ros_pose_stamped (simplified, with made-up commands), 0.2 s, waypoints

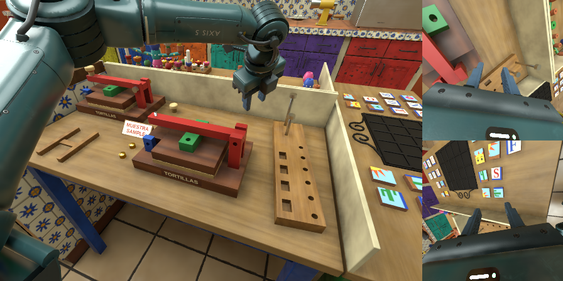R 447 -299 230, 51 -9 -85, -86 -8 -51, 52. L 605 86 184, 45 6 -89, 71 -62 32, 40. Base. Head 20 38. Camera 111 29 425, 74 27 -61, 34 -94 0
right_pose: {position: {x: 0.4470, y: -0.2994, z: 0.2296}, orientation: {x: -0.698, y: 0.664, z: -0.226, w: 0.147}}
right_gripper: {position: 0.0520}
left_pose: {position: {x: 0.6048, y: 0.0857, z: 0.1843}, orientation: {x: 0.874, y: 0.427, z: 0.222, w: 0.073}}
left_gripper: {position: 0.0402}
base: {forward: 0.0000, left: 0.0000, turn_left: 0.000}
head: {pan: 0.346, tilt: 0.659}

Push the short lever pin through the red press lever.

right_pose: {position: {x: 0.4471, y: -0.2995, z: 0.2296}, orientation: {x: -0.698, y: 0.664, z: -0.226, w: 0.148}}
left_pose: {position: {x: 0.6388, y: 0.0471, z: 0.1729}, orientation: {x: 0.896, y: 0.292, z: 0.329, w: 0.059}}
base: {forward: 0.0001, left: 0.0002, turn_left: 0.000}
head: {pan: 0.345, tilt: 0.659}
